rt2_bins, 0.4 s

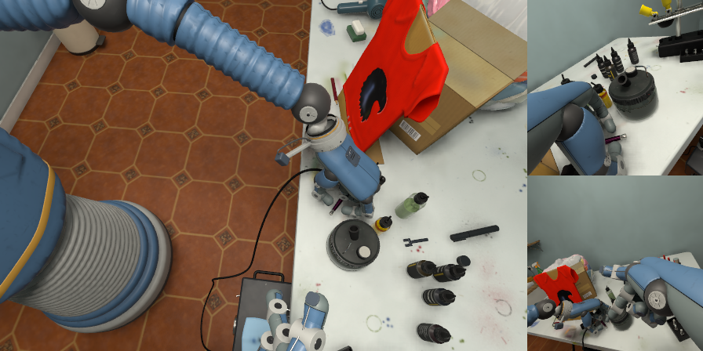R 809 -107 306, -3 82 -57, 100 5 2, 0, tips 98 133 144, 31 82 200, 10 70 120, -18 65 106. L 959 158 3, -6 -15 -99, -93 37 0, 10, tips 29 -50 176, 32 -100 178, 11 -70 117, -19 -65 104. Camera 817 -107 748, -8 41 -91, 99 12 -3

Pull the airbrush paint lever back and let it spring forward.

0 128 128 128 128 128 128 255 130 130 130 128 128 128 128 128 128 128 128 128 128 129 146 128 128 128 240 129 128 128 128 128 128 128 128 128 128 128 129
